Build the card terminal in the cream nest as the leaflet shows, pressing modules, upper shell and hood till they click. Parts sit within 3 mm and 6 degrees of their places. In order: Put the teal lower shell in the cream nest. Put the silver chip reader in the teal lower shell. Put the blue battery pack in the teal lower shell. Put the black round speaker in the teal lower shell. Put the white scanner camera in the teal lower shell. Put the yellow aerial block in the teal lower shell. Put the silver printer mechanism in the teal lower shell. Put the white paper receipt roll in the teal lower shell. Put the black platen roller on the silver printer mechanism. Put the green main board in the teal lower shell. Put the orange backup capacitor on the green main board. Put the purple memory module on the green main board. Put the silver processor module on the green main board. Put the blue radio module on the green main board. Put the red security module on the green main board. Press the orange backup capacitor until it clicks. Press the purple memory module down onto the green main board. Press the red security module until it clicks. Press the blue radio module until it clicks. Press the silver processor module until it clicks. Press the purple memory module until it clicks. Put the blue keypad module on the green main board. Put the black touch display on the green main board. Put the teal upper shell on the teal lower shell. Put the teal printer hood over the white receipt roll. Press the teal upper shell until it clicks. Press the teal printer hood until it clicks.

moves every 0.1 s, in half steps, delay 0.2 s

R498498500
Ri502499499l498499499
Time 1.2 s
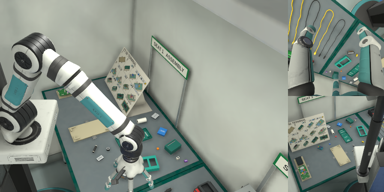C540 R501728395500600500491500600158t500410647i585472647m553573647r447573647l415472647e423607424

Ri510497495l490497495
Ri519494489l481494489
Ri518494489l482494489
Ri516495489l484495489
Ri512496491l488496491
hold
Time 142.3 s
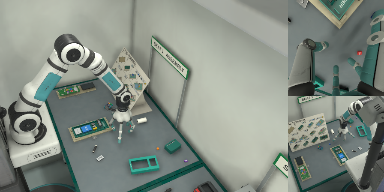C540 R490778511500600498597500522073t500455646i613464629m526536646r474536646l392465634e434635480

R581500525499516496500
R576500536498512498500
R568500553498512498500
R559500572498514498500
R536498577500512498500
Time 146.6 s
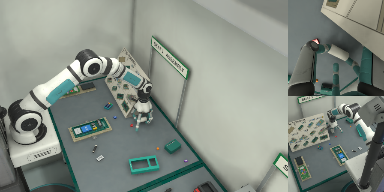C540 R517784538502600495600498500055t500464646i599468640m522531646r481527646l402468641e449660496

R497460419500456500500
R485470417500444500500
R462478437500438500500
R438484464498436500500
R421490488498434500500
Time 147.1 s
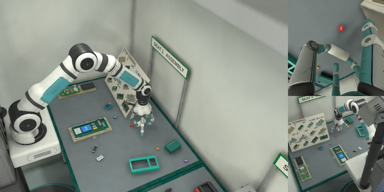C540 R515775521504600497593497537055t500464646i598468641m522530646r481527646l402468641e445648486

R410496508498436500500
R405498520500438502500
R402500525500438502500
R402500527500440500500
R404500528500442500500
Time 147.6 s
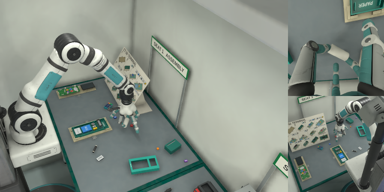C540 R492773521506600499554498584055t500464646i598468641m522530646r481527646l402468641e433636483

R406502526500442502500
R416506523500448502500
R431508519502458500500
R450512514502470500500
R469514506500482502500
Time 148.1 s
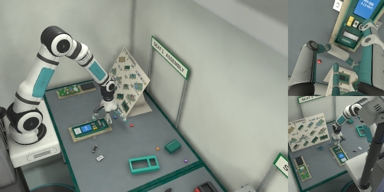C540 R467775529506600502504498600055t500464646i598468641m522530646r481527646l402468641e421630485

R486510502500492502500
hold
hold
R499498496
hold
R498500498
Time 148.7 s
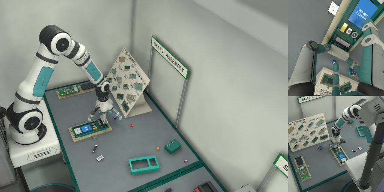C540 R461777531505600503491498600055t500464646i598468641m522530646r481527646l402468641e419630487

R499502496502498500500
R497502496
R497502496
R498502498
R500504498
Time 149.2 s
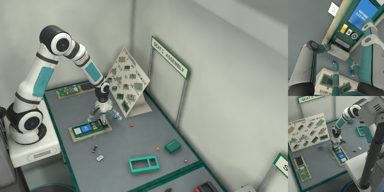C540 R460778530505600503491497600055t500464646i598468641m522530646r481527646l402468641e419630487

R500506498
R501508496
R499510496i499500500m499494499
R498510498
R498512498
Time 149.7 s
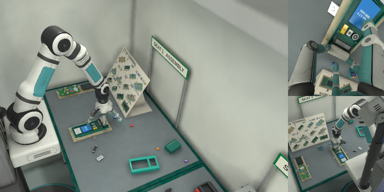C540 R461780530505600503491497600055t500464646i598468641m522530646r481527646l402468641e420631488

R500512498
R500510498
R500506498
R498504498
hold
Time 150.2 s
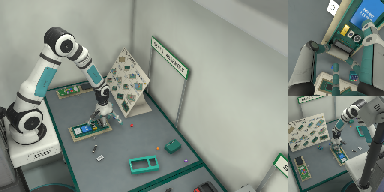C540 R461784530505600503491497600055t500464646i597468641m523530647r481527646l402468641e422633490

hold
Rt500504499m497496498
hold
Rt500502500m499498500
Rt500499500m501500500
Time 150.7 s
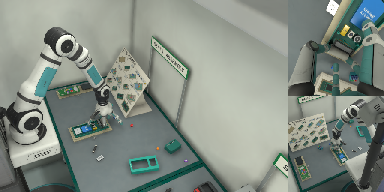C540 R461784530505600503491497600055t500464646i597468641m522530646r481527646l402468641e422633491

Rr500501500
Rt500499500m501500500r499501500
Rt500499500m501501500r499502500
Rt500498500m501501500r498502500
Rt500497500m502502500r498503500
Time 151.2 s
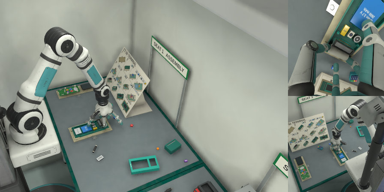C540 R460784530505600503491497600057t500463646i597468641m523531647r480527646l402468641e422633491

Ri504499497r497504500l496499497
Ri509497494r497503501l491497493
Rt500499500i510497493m500501500r498503501l489496492
Ri508498494l490496492
Ri507498494l493498495
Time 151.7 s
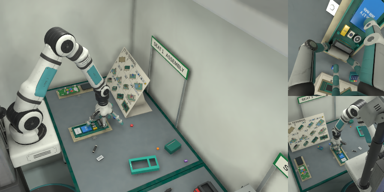C540 R460784530505600503491497600064t500460646i603466637m525533647r477532646l397467637e422633491

R500490498l496499496
R500480498
R499468492500496500500i502499499l499499499
R500460484500488500500
R501462478500482500500i501500499
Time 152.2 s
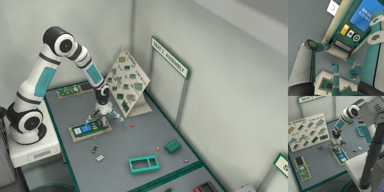C540 R461782530505600503490497599066t500459646i611464630m524533647r476533647l389464630e422632490

R501472476498478502500
R501484478498480502500
R500490482500486500500i504499496
R500494488i504499496
R501496494500498500500
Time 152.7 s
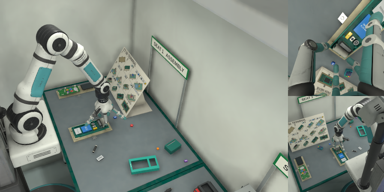C540 R461774525504600503474498596066t500459646i609465633m524533647r476533647l388463629e418627483

R500498498i504498496
hold
hold
Ri501500499 B495500500
B483500501
